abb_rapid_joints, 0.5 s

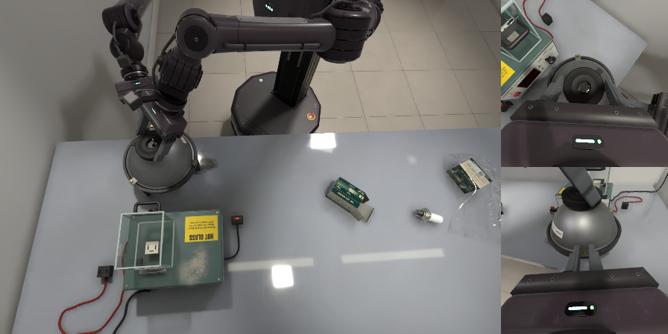R joints 72 38 -63 82 -42 9 -115, 678 -19 96, 45 79 -41, 88 -48 4, 16. L joints 118 14 -109 60 -63 8 -50, 730 69 163, 58 -13 -81, -19 -98 1, 78. Torso joints 487. Camera 805 417 729, -32 -21 -92, -66 75 5
T_ROB_R: MoveAbsJ [72.0,37.7,-62.8,81.8,-42.4,8.6,-115.2], vmax, fine, tool0;
T_ROB_R: g_MoveTo 15.7;
T_ROB_L: MoveAbsJ [117.9,13.9,-108.8,60.4,-62.6,7.9,-49.6], vmax, fine, tool0;
T_ROB_L: g_MoveTo 78.1;
Set_torso [487.5];

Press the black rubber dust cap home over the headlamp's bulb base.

T_ROB_R: MoveAbsJ [72.1,37.6,-62.9,81.6,-42.6,8.5,-115.2], vmax, fine, tool0;
T_ROB_R: g_MoveTo 0.0;
T_ROB_L: MoveAbsJ [118.7,14.0,-108.7,60.7,-63.3,8.1,-49.7], vmax, fine, tool0;
T_ROB_L: g_MoveTo 90.1;
